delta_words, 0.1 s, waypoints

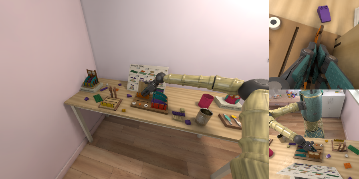R 88 502 704, -55 82 17, 30 0 95, 5. Base. Head -8 33. Camera 571, 0 54 84, 100 0 0

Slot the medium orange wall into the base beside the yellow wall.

R left 10 up 40 tipaway 0 close 5 B500500500 E503502
